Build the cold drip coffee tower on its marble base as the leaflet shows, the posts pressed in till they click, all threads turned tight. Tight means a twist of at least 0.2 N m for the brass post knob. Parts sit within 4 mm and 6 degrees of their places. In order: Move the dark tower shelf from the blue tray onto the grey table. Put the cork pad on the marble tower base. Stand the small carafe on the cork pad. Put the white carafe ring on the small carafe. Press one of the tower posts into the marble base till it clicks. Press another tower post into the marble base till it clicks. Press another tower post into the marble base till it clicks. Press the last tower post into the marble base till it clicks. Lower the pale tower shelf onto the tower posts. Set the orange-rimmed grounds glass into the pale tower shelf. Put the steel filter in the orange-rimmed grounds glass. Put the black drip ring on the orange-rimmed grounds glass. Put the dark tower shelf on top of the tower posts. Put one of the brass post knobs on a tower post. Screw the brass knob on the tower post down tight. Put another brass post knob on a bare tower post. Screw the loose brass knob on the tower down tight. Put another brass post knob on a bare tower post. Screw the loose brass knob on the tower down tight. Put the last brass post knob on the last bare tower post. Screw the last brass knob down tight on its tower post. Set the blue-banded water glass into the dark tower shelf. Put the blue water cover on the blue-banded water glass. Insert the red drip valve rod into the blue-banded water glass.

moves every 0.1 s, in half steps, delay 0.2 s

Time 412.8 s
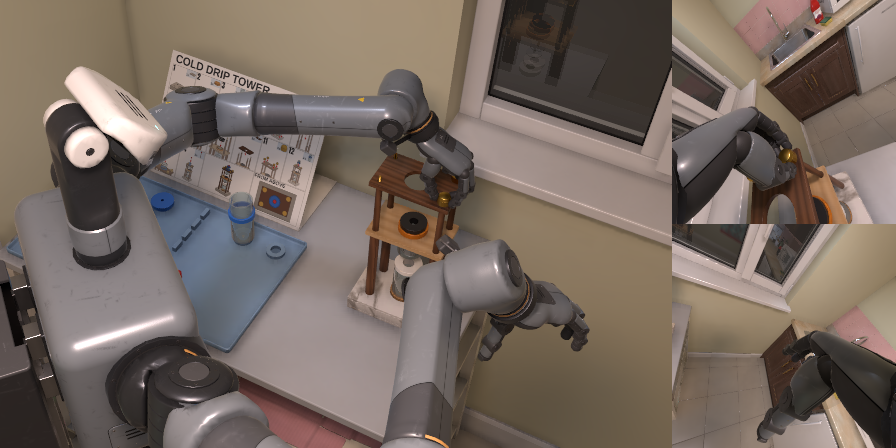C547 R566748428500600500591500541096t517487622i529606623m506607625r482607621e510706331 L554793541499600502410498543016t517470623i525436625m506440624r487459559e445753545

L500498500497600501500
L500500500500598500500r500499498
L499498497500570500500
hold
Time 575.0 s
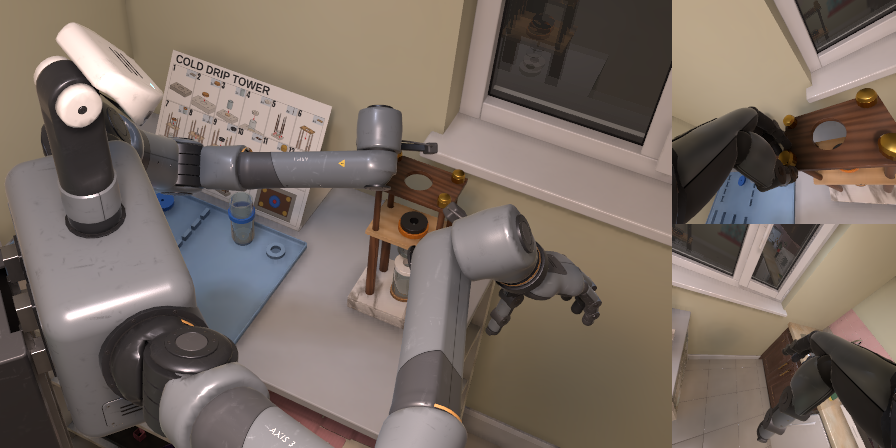C547 R566733428500600500591500541096t517487622i529606623m506607625r482607621e510692331 L525792554500600501499501400026t517475624i525431625m506431625r487460566e437767528

L501502498499504502500
L500502500499506502500t500495500m500505500
L498502499500510500500t500500499i500501499m500505500
L498502499500518500500m500505500
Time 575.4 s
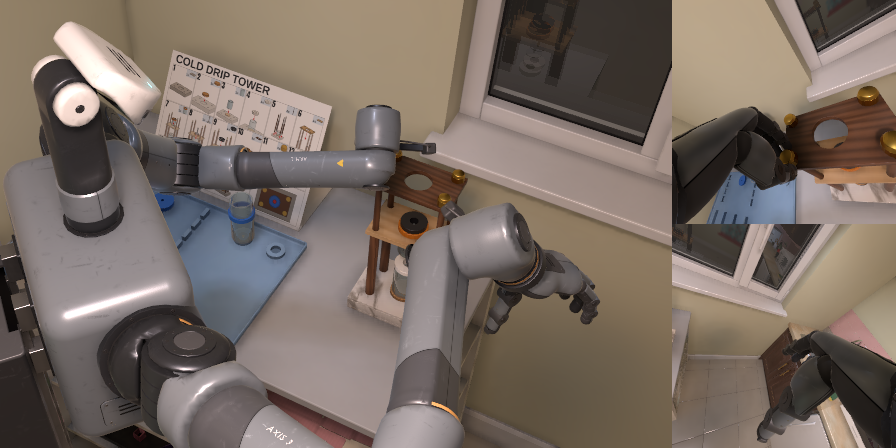C547 R566733428500600500591500541096t517487622i529606623m506607625r482607621e510692332 L525792554499600500497500400019t517472624i525435626m506436625r487460566e436767528

L497500501500532500500m500505500
L497500501500558500500t500494499i500506499m500501499
L500500500500586500500t501489498i499507498m500501498r500500498
L498498499498600499500t501487497i499508498r500500497
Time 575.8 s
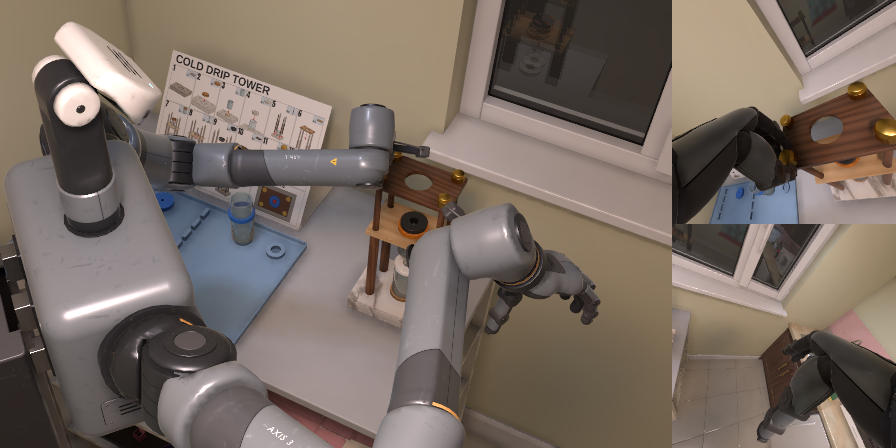C547 R566733428500600500591500541096t517487622i529606623m506607625r482607621e510692331 L524793555499600501477500403018t517473623i525435625m506440625r487460566e429766531

L498498499498602499500t501488497m500502499
L500500500500602500500t501488497i499510497m500504498r500500497
L501500498500604500500t501489497r500500497
L501498498497604501500
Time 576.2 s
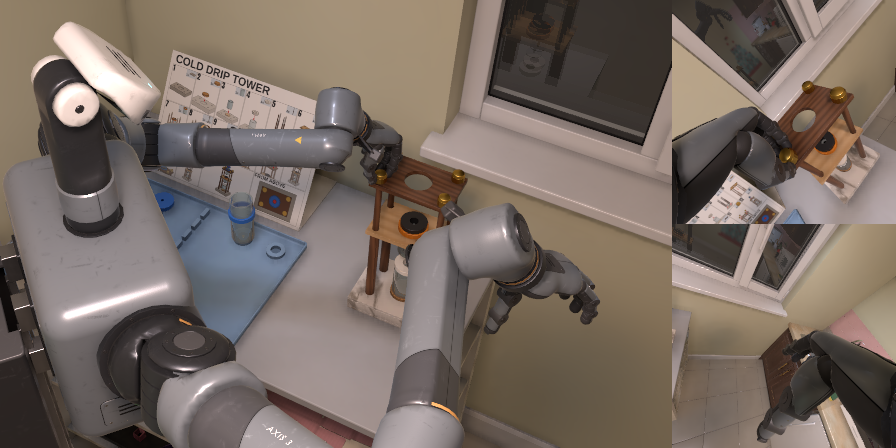C547 R566733428500600500591500541096t517487622i529606623m506607625r482607621e510692331 L524793555498600501418499443015t517469623i525434625m506439624r487460564e414759539

L499498497497604501500r500500497
L499498497498604499500
L499498497497604501500
L499498497497604501500m500504499r500499498
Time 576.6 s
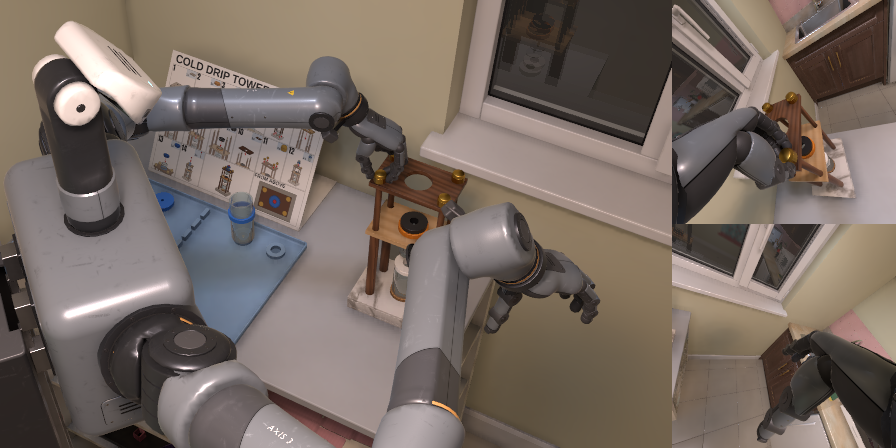C547 R566733429500600500591500541096t517487622i529606623m506607625r482607621e510692331 L524793555498600502402498518015t516469623i525435625m506439624r487460560e415748547

L499498497497604501500
L500498496497604501500
L498498495497604501500t503489497r500499499
L497498497500604500500
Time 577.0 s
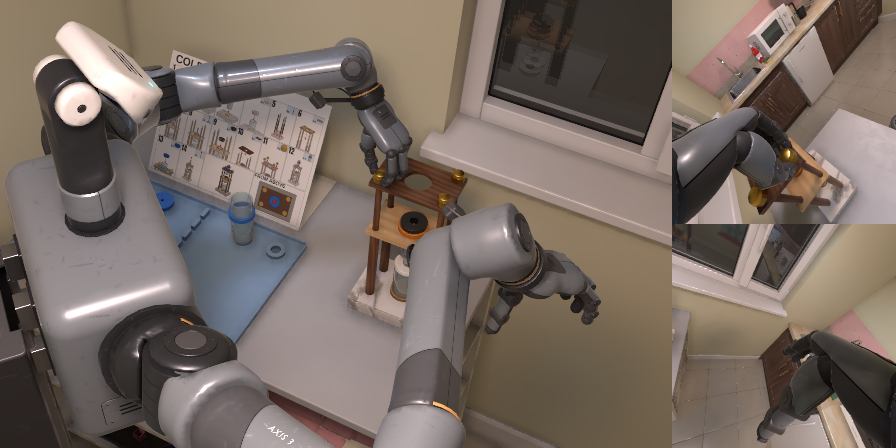C547 R566733428500600500591500541096t517487622i529606623m506607625r482607621e510692331 L525793556499600502443498582015t516469623i525435625m506439624r487459558e434744546

L498498499500602500500
L498496499501568503500
L496496498501526503500
hold
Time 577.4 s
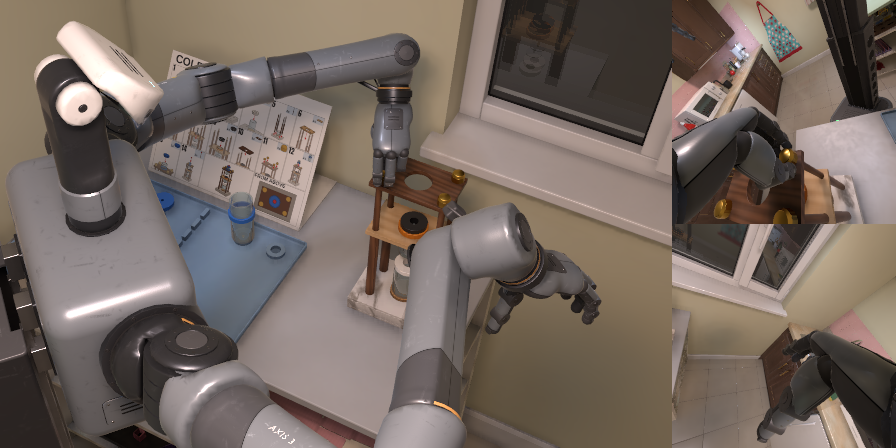C547 R567734428500600500591500541096t517487622i529606623m506607625r482607621e510692331 L525793555500600500516500599015t517470623i525435625m506441624r487458557e455737540

hold
L493496501503494499500t501489497i499507498m500502499r500499499
L490496503504480500500t501496499i500503499m500501499
L490496503503444499500t501500500i500499500m500500499r500501500
